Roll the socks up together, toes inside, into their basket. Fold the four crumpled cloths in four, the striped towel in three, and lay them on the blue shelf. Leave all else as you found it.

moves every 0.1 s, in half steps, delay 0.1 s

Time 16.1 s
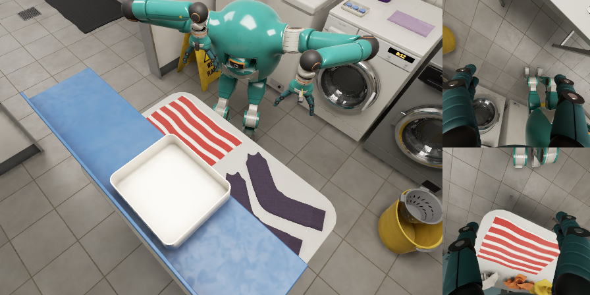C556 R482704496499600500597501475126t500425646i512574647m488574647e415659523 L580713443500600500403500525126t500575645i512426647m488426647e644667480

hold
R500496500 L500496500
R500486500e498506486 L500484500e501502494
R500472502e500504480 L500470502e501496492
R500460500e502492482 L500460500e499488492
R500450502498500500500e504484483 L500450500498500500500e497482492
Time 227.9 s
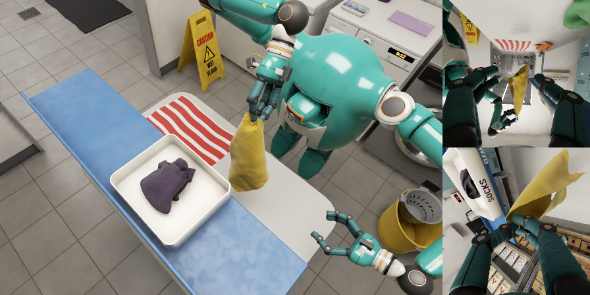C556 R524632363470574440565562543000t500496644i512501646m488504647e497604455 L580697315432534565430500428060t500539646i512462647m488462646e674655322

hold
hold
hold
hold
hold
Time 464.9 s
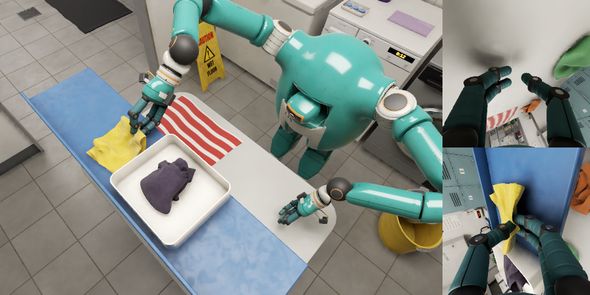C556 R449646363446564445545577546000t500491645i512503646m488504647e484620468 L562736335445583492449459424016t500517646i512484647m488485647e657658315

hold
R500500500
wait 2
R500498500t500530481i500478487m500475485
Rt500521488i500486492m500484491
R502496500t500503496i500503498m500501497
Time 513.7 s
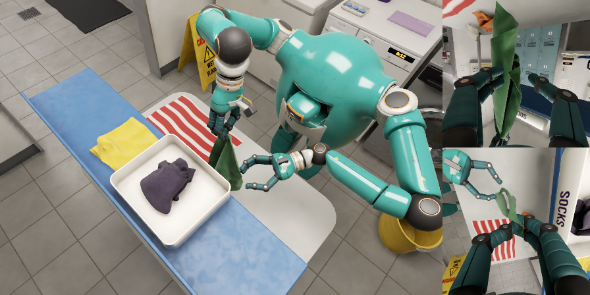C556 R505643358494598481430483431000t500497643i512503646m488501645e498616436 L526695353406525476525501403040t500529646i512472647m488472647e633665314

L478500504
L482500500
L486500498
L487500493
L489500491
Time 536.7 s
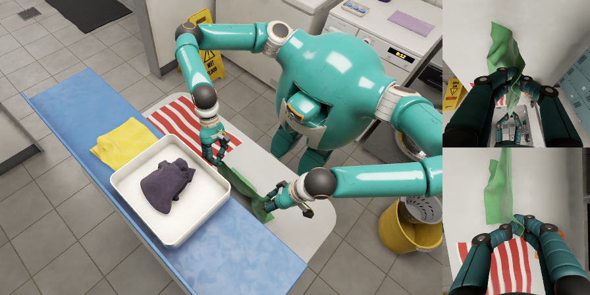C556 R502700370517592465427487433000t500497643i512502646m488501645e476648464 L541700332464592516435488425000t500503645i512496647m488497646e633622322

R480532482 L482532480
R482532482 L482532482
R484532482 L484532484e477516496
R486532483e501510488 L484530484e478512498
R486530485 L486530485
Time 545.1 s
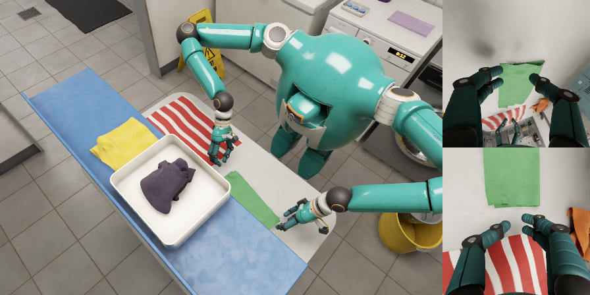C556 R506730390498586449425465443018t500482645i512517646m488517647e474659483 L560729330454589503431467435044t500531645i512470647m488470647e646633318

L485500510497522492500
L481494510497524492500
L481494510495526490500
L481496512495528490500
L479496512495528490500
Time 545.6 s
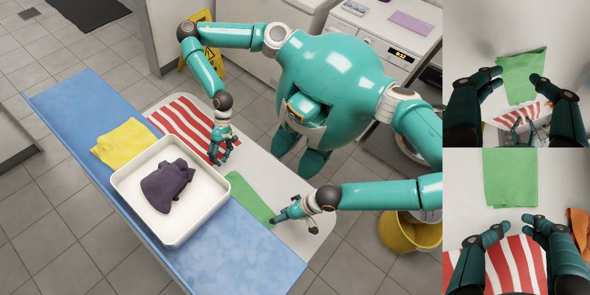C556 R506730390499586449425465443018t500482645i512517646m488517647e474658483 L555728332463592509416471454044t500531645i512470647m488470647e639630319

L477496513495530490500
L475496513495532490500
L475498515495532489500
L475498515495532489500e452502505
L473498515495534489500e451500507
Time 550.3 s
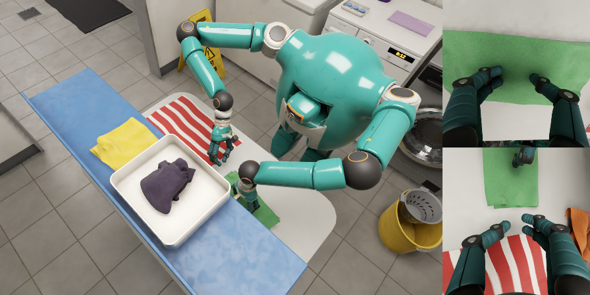C556 R506730390499586449425465443018t500482645i512517646m488517647e474658483 L527743351500600500437500577043t500530645i512470646m488470646e588646333

Lt500495500i500505500m500505500
Lt500495500i500505500m500505500
hold
Lt500495500i500504500m500505500
Lt500495500i500504500m500504500
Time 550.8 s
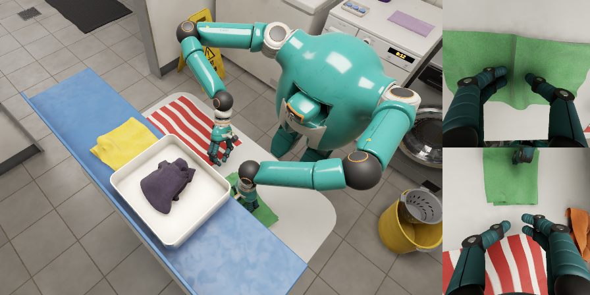C556 R506730390499586449425465443018t500482645i512517646m488517647e474658483 L527743351500600500437500577029t500523645i512477646m488477646e588646333

Li500504500m500504500
Lt500496500i500504500m500504500
Lt500496500i500504500m500504500
L502506500t500496500i500504500m500504500
Lt500496500i500504500m500504500
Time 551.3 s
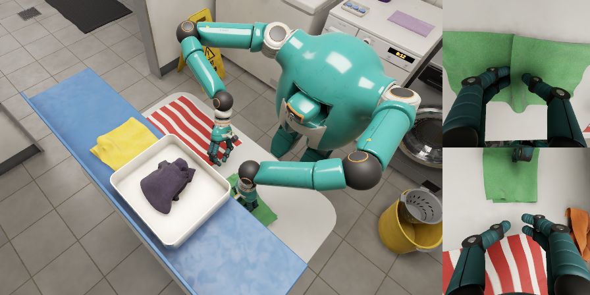C556 R506730390499586449425465443018t500482645i512517646m488517647e474658483 L527743351500600501437500577018t500517645i512483646m488483646e588646333

L502504500t500496500i500504500m500504500
Lt500496500i500504500m500504500
Lt500496500i500504500m500504500
Lt500496500i500504500m500504500
Lt500496500i500504500m500504500
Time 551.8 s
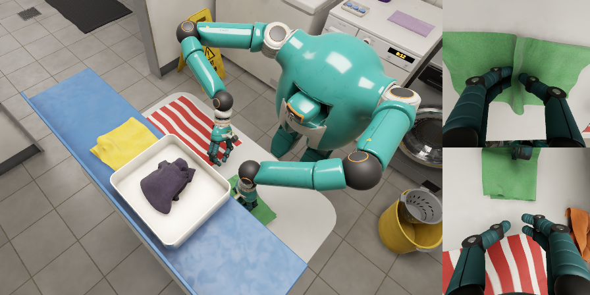C556 R506730390499586449425465443018t500482645i512517646m488517647e474658483 L527743351500600501437500577007t500512645i512488646m488488646e588646333

Lt500496500i500504500m500505500
Lt500496500i500505500m500505500
Lt500501500i500505500m500505500
Lt500501500i500506500m500506500
Li500507499m500507499
L500504500i500507499m500507499
L500504500i500505499m500504499
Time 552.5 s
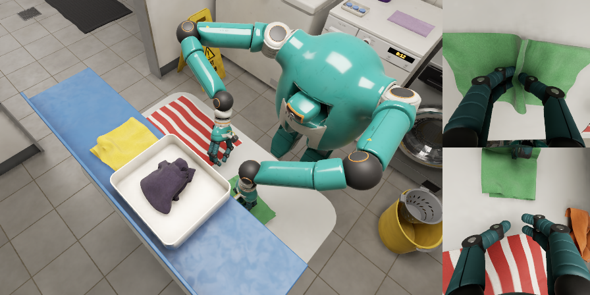C556 R506730390499586449425465443018t500482645i512517646m488517647e474658483 L528742351500600500437500577002t500512646i512493647m488493648e589645333

Lt500486494i500510495m500511495
Lt500474486i500519489m500519489
L500504500t500467479i500525484m500526484
hold
Li500524486
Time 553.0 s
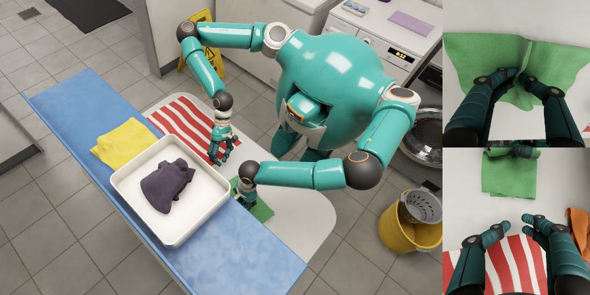C556 R506730390499586449425465443018t500482645i512517646m488517647e474658483 L527742351500600500437500577000t500511645i512496646m488495647e588645333

hold
L500504500
hold
L500506500
hold
hold
L502504500
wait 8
L500506500
hold
hold
hold
hold
L502496500
L502488500
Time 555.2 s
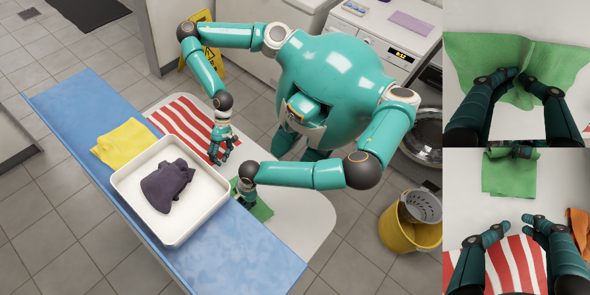C556 R506730390499586449425465443018t500482645i512517646m488517647e474658483 L527743351500600500437500577000t500511645i512496646m488495647e588646333

L500480500
L500478500m500525485
L500476500
L500474500
L500472500
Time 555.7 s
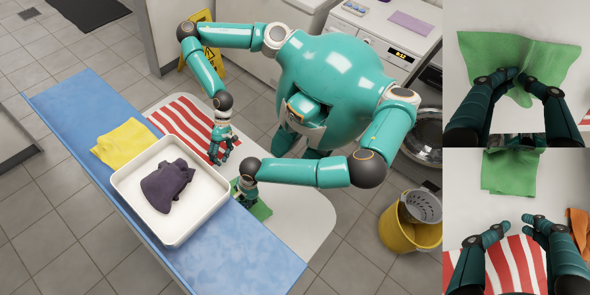C556 R506730390499586449425465443018t500482645i512517646m488517647e474658483 L528737351500600500437500577000t500510645i512496646m488495647e590643332

L500470500
L500466500
L500464500
L500464500
L502464500
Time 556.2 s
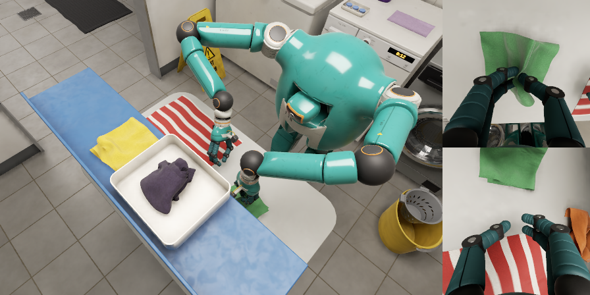C556 R506730390499586449425465443018t500482645i512517646m488517647e474658483 L528728351500600500437500577000t500510645i512496646m488495647e592638332

L500462500
L500462500
L500462500
L500464500
L502466500
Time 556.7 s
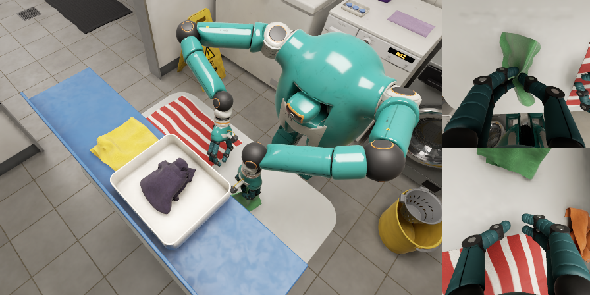C556 R506730390499586449425465443018t500482645i512517646m488517647e474658483 L528718351500600500437500577000t500510645i512496646m488495647e594632332

L500468502e503476508
L500470502e505476508
L500474500498500500500e504486504
L500476498e506490501
L500478500
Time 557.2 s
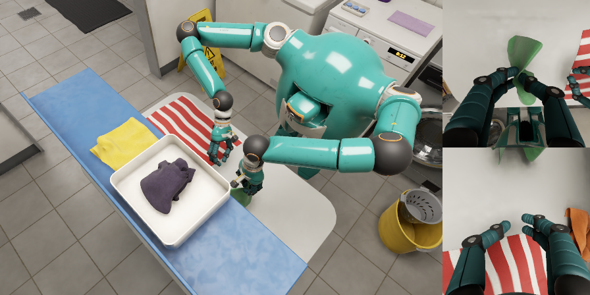C556 R506730390499586449425465443018t500482645i512517646m488517647e474658483 L528709351500600500437500577000t500510645i512496646m488495647e596627333

L500480500
L500484500
L500488500
hold
hold
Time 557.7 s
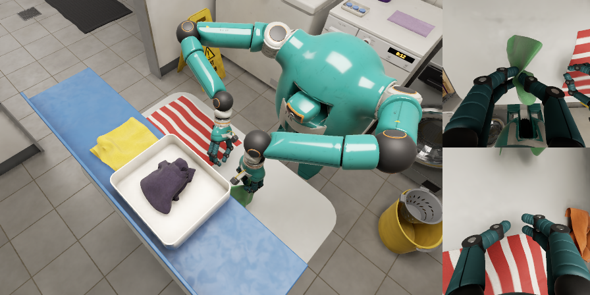C556 R506730390499586449425465443018t500482645i512517646m488517647e474658483 L528705351500600500437500577000t500510645i512496646m488495647e597625334

hold
hold
hold
hold
hold
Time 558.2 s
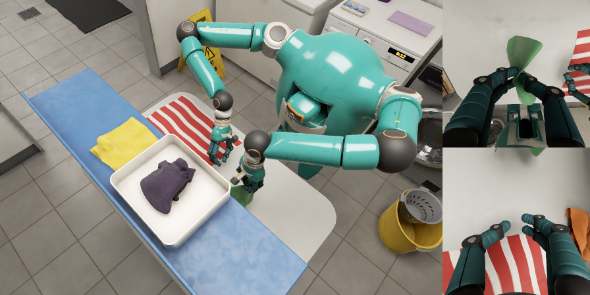C556 R506730390499586449425465443018t500482645i512517646m488517647e474658483 L528705351500600500437500577000t500510645i512496646m488495647e597625334

hold
hold
hold
hold
hold
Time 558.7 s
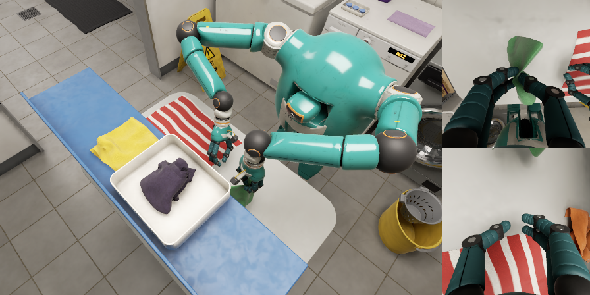C556 R506730390499586449425465443018t500482645i512517646m488517647e474658483 L528705351500600500437500577000t500510645i512496646m488495647e597625334

hold
hold
hold
hold
hold
hold
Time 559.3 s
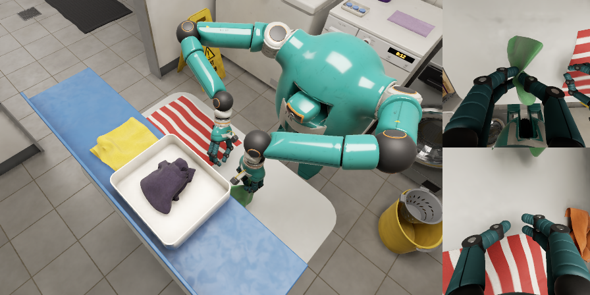C556 R506730390499586449425465443018t500482645i512517646m488517647e474658483 L528705351500600500437500577000t500510645i512496646m488495647e597625334

hold
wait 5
L504488496500494502500
L505474493502488502500
L507468493502486502500
L507468491500484502500
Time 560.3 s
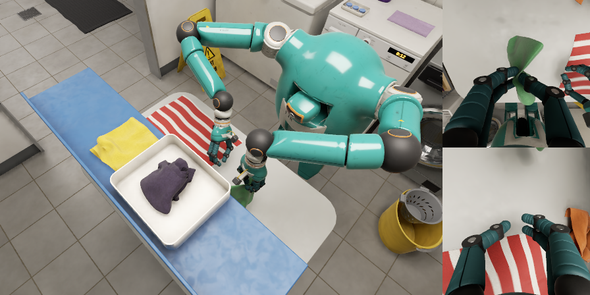C556 R506730390499586449425465443018t500482645i512517646m488517647e474658483 L528702350499600500432499574000t500510645i512496646m488495647e598624333

L507466491500484502500
L507466491502484502500
L507466491502482502500
L507464491500482502500
L509460489500482502500
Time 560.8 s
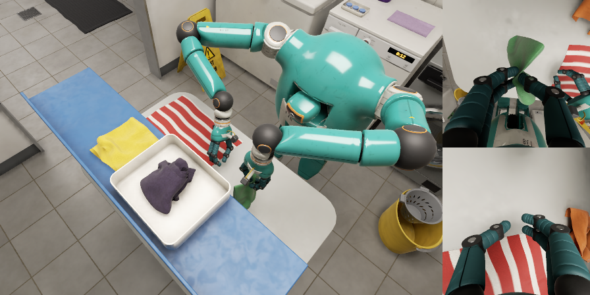C556 R506730390499586449425465443018t500482645i512517646m488517647e474658483 L530692348497600501421497562000t500510645i512496646m488495647e603619333

L511460489502480502500t500469481
L511458489502480502500e521474506
L509458489502478502500e519476506
L509454487502476502500
L511452487502476502500
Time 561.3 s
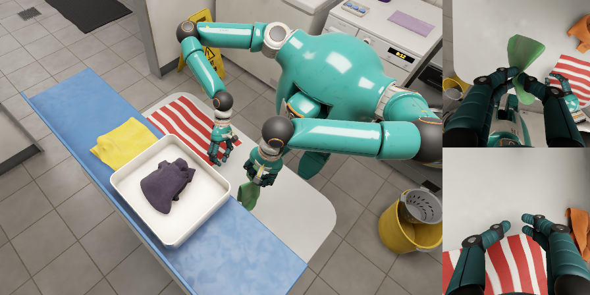C556 R506730390499586449425465443018t500482645i512517646m488517647e474658483 L533681345495600502411495545000t500510645i512496646m488496647e608614333

L512448485500476504500
L512450485500474504500
L514448484500474504500
L514448484500474504500
L514446484501472508500
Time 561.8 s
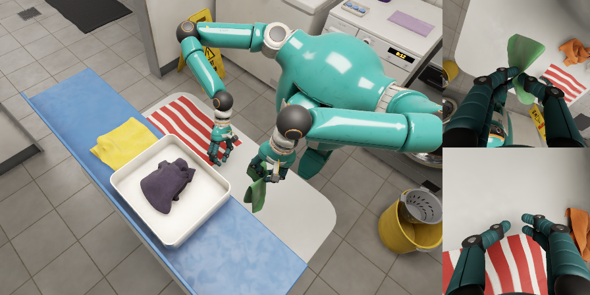C556 R506730390499586449425465443018t500482645i512517646m488517647e474658483 L536667340491600501403491523000t500510645i512496646m488496647e615609334

L514444484499472512500e537472510
L518442482497474512500e541474510
L518440482497474512500e543480507
L518444480497472512500e537484506
L518440480498472514500e537482508
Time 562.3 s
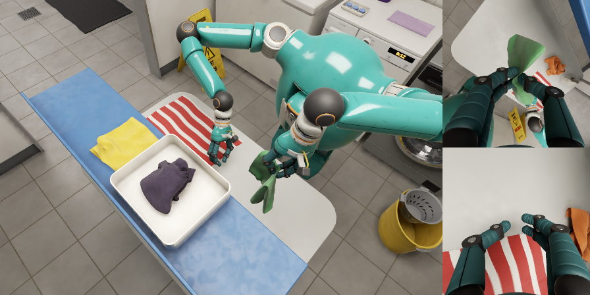C556 R506731390499586449425465443018t500482645i512517646m488517647e474658483 L540652336481598497402481498000t500509645i512496646m488496647e625603336

L518442482498472514500e535482510
L518446482497472512500
L518446482497474512500
L516446482497474512500
L514450482497474512500
